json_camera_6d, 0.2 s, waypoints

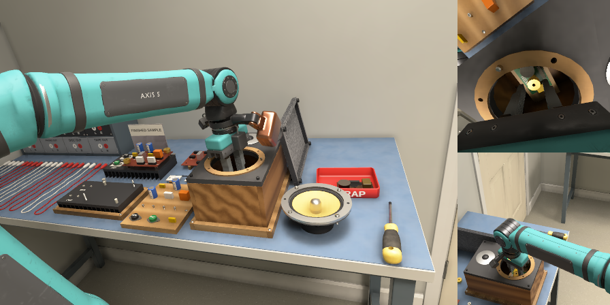R 19 57 773, 22 91 36, 58 -42 70, 35. Camera 476, -15 -90 -42
{"arm": {"position": [0.019, 0.057, 0.773], "rotation": [-0.783, -0.060, 0.619, 0.583, -0.420, 0.696], "gripper": 0.035}}

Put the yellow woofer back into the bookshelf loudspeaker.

{"arm": {"position": [0.012, 0.012, 0.752], "rotation": [-0.784, -0.064, 0.618, 0.582, -0.426, 0.693], "gripper": 0.038}}
